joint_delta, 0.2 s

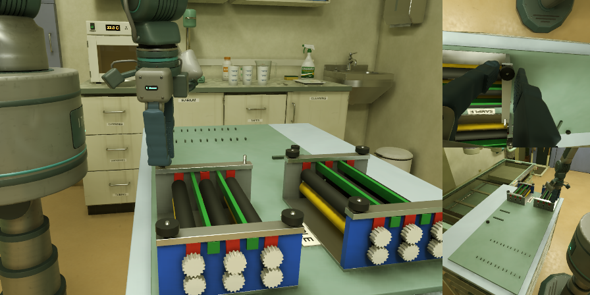R joints 49 39 119 12 25 -45, 342 -331 120, 3 10 -99, 26 96 10, 30. Torso joints 283. Base. Camera 296 -905 296, 24 93 -28, 97 -25 1

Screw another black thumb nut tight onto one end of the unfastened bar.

R496504492447523263500 B500500500
